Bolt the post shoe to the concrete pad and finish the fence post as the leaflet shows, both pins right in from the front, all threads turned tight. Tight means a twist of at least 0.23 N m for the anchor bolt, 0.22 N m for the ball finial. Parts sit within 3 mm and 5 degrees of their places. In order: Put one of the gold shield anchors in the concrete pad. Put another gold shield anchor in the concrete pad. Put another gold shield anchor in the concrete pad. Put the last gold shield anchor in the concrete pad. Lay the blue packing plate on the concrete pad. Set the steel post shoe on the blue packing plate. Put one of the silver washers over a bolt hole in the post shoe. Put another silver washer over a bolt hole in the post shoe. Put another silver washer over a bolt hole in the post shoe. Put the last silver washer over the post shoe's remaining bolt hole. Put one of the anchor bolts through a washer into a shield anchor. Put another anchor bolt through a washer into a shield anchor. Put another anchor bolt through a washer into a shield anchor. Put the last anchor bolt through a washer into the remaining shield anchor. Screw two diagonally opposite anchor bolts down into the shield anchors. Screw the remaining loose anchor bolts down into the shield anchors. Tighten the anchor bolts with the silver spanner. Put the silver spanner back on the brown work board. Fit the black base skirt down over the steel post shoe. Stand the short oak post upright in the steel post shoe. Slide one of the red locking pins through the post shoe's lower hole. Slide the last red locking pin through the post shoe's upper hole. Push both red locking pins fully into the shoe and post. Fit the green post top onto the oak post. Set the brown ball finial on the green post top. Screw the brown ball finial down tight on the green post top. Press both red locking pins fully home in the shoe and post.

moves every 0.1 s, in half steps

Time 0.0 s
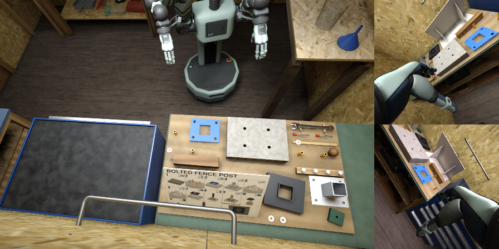C566 R461716440500600500515500401081t513490603i518589604m503590605r489590602e477691520 L562703428500600500486500599081t513510603i518411604m503411605r489410602e566703512

R500498503 L502500504
hold
Li501500500r500509501
Lm501500500r500536496
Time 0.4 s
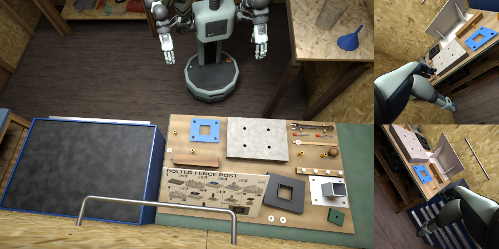C566 R461716440500600500515500401081t513490603i518589604m503590605r489590602e476691520 L562703429500600500486500599081t513510603i518411604m503411605r489417603e566703512

Li502500500m502500500r502553473
Lr502543457
Lr502519463
hold
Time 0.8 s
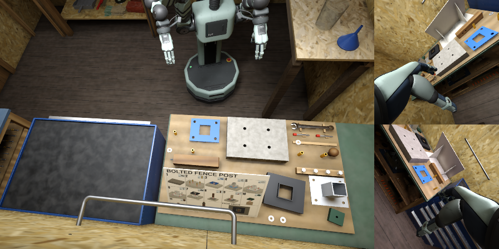C566 R461716440500600500515500401081t513490603i518589604m503590605r489590602e476691520 L562703429500600500486500599081t513510603i520411604m505411605r491467561e566703512

Lr500501494
Lr500499496
R503496503 L500496503e501500496
R503490503e500492497 L500490503e501494496
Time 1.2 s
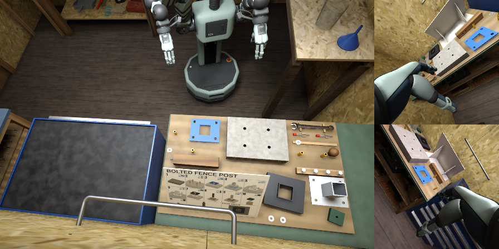C566 R461716440500600500515500401081t513490603i518589604m503590605r489590602e476691520 L562702428500600500486500599081t513511603i520411604m505411605r491466556e566703512

R502480501e500482497 L502482504e500484497
R500470503e500472497 L503472503e500474497
R500462503e501464496 L500462503e500464497
R502454504e498460496 L502454504e502466491
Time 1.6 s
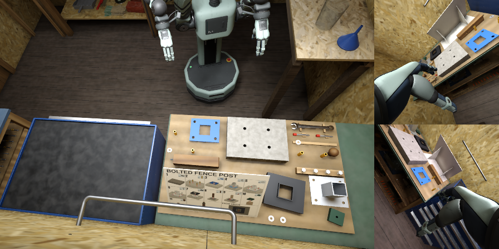C566 R461710440500600500515500401081t513490603i518589604m503590605r489590602e476685520 L562696428500600500486500599081t513511603i520411604m505411605r491466556e566697512

R503448503e490458496 L502448504e505482473
R502448501e487460497 L502450501e509490463
R499454502e494460498 L502456501e504474483
R500460503e501460498 L502460504e501460498
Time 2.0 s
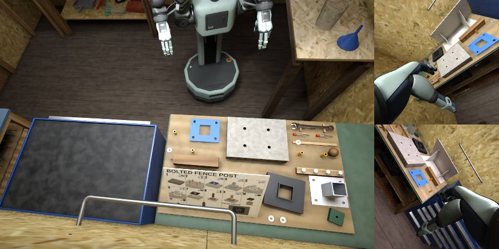C566 R461698440500600500515500401081t513490603i518589604m503590605r489590602e475675520 L562684428500600500486500599081t513511603i520411604m505411605r491466556e567692507

R502456504e501460498 L500458506e500460500
R502456504e500460497 L503458505e501464496
R503456503e498460496 L502458504e502466494
R502460501e501460496 L500460503e499458502
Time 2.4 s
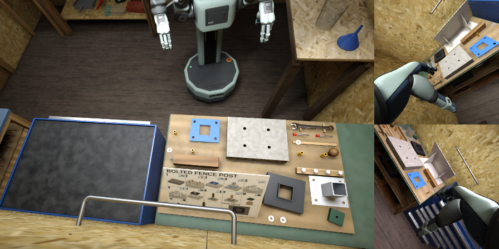C566 R461688440500600500515500401081t513490603i518589604m503590605r489590602e475666520 L562675428500600500486500599081t513511603i520411604m505411605r491466556e567683507

R502460501e501460496 L503460503e500460500
R502454504e498460496 L502456504e502464494
R502456504e500460497 L502458504e500456503
R500460503e501460498 L502460504e500456503
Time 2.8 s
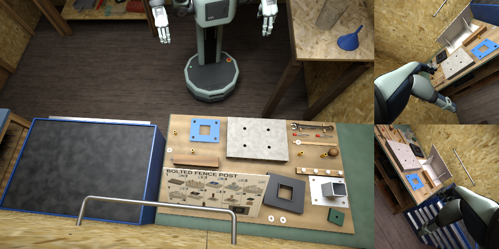C566 R461679440500600500515500401081t513490603i518589604m503590605r489590602e475656520 L562666428500600500486500599081t513511603i520411604m505411605r491466556e567673507

R502458504e500460497 L502458504e501464496
R503456503e500460497 L502458504e500462497
R502458501e500460497 L502460504e499458502
R500456503e498460496 L502458504e501464496
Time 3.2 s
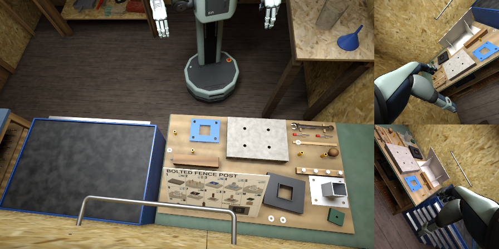C566 R461670440500600500515500401081t513490603i518589604m503590605r489590602e475647520 L562656428500600500486500599081t513511603i520411604m505411605r491466556e567664508

R502456504e498460496 L502458504e501466493
R503458503e500460497 L502460504e500460500
R503458503e500460497 L502460504e500458503
R500458503e501460496 L500458506e500458500
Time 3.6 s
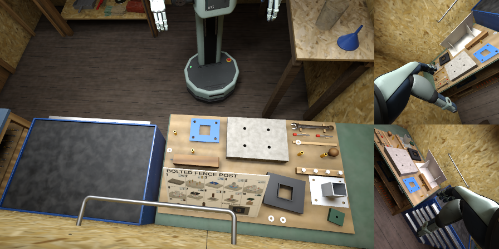C566 R461661440500600500515500401081t513490603i518589604m503590605r489590602e475638520 L562647428500600500486500599081t513511603i520411604m505411605r491466556e567654507

R500460503e503460497 L502460504e498452509
R502466504e508460497 L502466504e495438524
R502474504e511468496 L502476504e496446523
R502482504e504482495 L502484507e498474509
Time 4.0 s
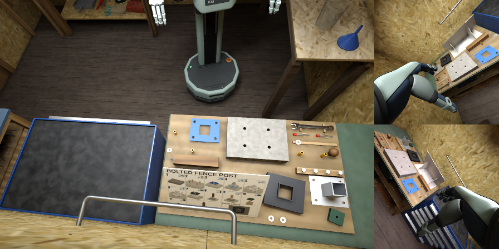C566 R461654440500600500515500401081t513490603i518589604m503590605r489590602e477629520 L562640428500600500486500599081t513511603i520411604m505411605r491466556e566642512

Le500496497
hold
hold
L502498504
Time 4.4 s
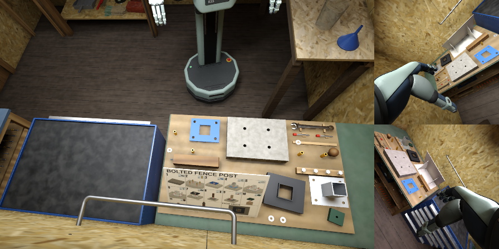C566 R461654440500600500515500401081t513490603i518589604m503590605r489590602e477628520 L562640428500600500486500599081t513511603i520411604m505411605r491466556e566641512

hold
hold
B506501494
B516503483
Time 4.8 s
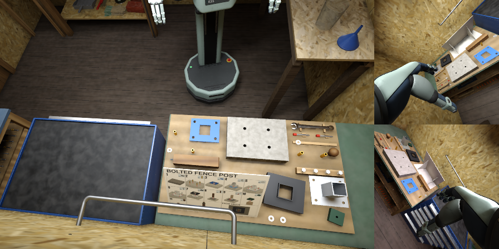C566 R460653441500600499513499401081t513490603i518589604m503590605r489590602e477628519 L560639427500600499487501599081t513511603i520411604m505411605r491466556e566641510

B527505471
B537506461
B544506454
B547507451
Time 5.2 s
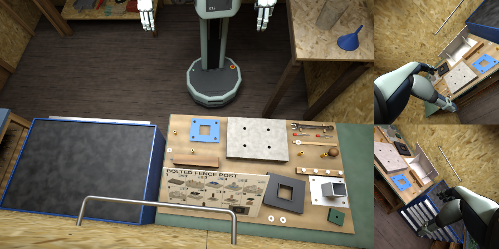C566 R449654431500600500501500400081t513490603i518589604m503590605r489590602e475629510 L548641405500600500500500600081t513511603i520411604m505411605r491466556e564642490

B547507450
B543507453
B538506459
B531505467
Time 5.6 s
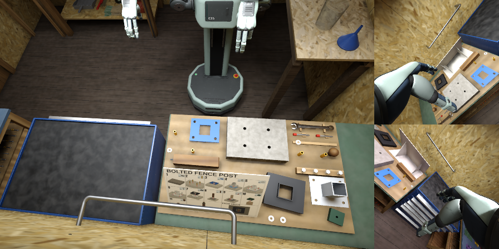C566 R436654424500600500487500401081t513490603i518589604m503590605r489590602e473628498 L530640385500600500513500599081t513511603i520411604m505411605r491466556e558641467

B521503478
B510502490
B506503492
B513507484
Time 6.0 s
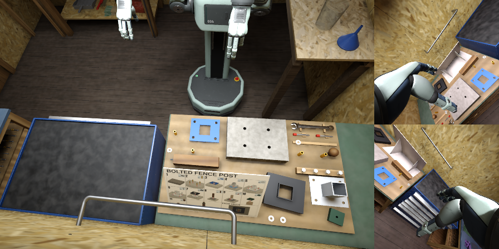C566 R432654424500600500483500401081t513490603i518589604m503590605r489590602e472628495 L524639381500600500517500598081t513511603i520411604m505411605r491466556e555641459

B525513470
B535518459
B543521450
B546522447
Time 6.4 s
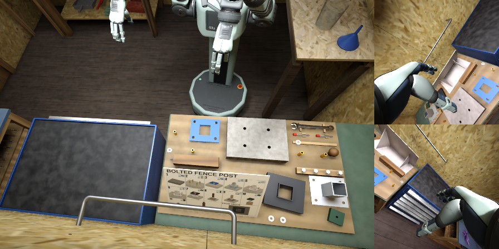C566 R424654418500600500470500404081t513490603i518589604m503590605r489590602e473629486 L510641364500600500530500595081t513511603i520411604m505411605r491466556e551642440

B546522447
B541520452
B533516460
B523512472
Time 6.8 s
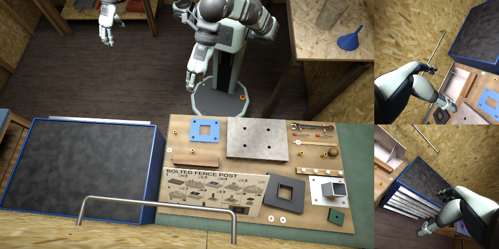C566 R415654416500600500458500409081t513490603i518589604m503590605r489590602e473628475 L493640350500600500543500590081t513511603i520411604m505411605r491466556e543641420

B512506485
hold
hold
hold
